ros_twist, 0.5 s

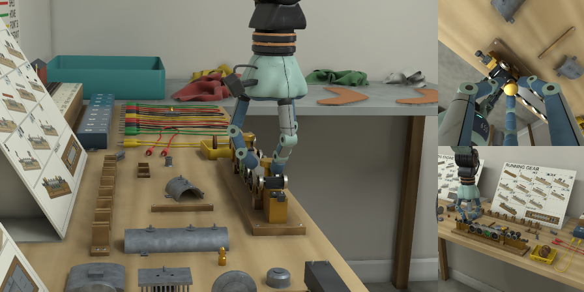R 361 194 82, -1 0 -100, 48 -88 0, 30, tips 0 -23 146, 20 12 147, -20 11 147. Base. Camera 340 1053 304, 10 -97 -23, -99 -11 3

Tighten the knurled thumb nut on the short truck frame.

twist: {linear: {x: 0.000, y: 0.000, z: 0.000}, angular: {x: 0.01, y: 0.00, z: 2.08}}
gripper: {position: 0.030}
thumb: {thumb_x: 0.000, thumb_y: 0.000, thumb_z: 0.000}
index: {index_x: 0.000, index_y: 0.000, index_z: 0.000}
middle: {middle_x: 0.000, middle_y: 0.000, middle_z: 0.000}
cmd_vel: {linear: {x: 0.000, y: 0.000}, angular: {z: 0.000}}
